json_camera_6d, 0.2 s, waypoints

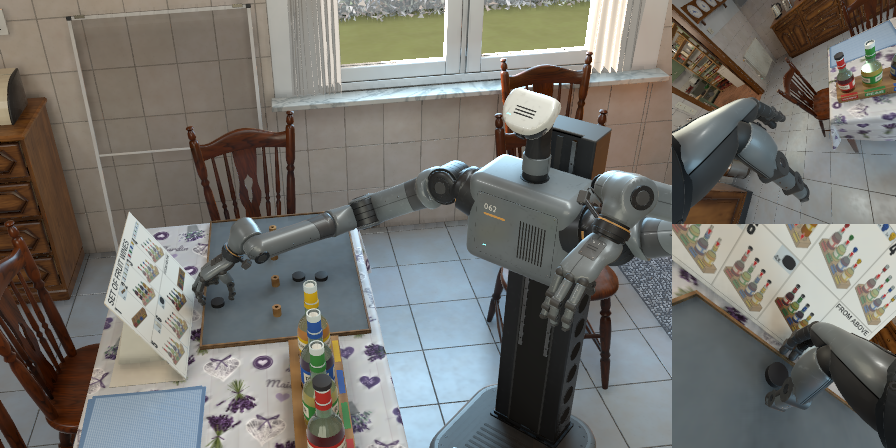R -339 208 2130, 4 85 53, -99 10 -7, 63, tips 17 7 124, 27 86 125, 6 87 125, -13 40 66. L 429 142 1367, 3 85 53, 78 -35 52, 96, tips 17 13 122, 29 -106 123, 6 -107 125, -18 -107 121. Base. Camera 1321, -4 -85 -53
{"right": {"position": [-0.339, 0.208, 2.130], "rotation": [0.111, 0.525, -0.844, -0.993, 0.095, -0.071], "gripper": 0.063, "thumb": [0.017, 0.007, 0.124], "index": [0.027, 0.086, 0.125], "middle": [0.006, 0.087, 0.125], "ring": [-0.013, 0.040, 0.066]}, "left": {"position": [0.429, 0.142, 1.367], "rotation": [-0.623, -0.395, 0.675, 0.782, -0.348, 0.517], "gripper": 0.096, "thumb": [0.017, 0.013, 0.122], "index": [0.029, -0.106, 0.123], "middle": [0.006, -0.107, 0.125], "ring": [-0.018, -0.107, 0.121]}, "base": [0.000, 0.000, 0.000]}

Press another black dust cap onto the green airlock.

{"right": {"position": [-0.338, 0.212, 2.133], "rotation": [0.111, 0.525, -0.844, -0.993, 0.095, -0.071], "gripper": 0.060, "thumb": [0.017, 0.008, 0.124], "index": [0.027, 0.085, 0.125], "middle": [0.006, 0.086, 0.125], "ring": [-0.013, 0.040, 0.066]}, "left": {"position": [0.429, 0.143, 1.367], "rotation": [-0.623, -0.395, 0.675, 0.782, -0.348, 0.517], "gripper": 0.096, "thumb": [0.017, 0.013, 0.122], "index": [0.029, -0.106, 0.123], "middle": [0.006, -0.107, 0.125], "ring": [-0.018, -0.107, 0.121]}, "base": [0.000, 0.000, 0.000]}
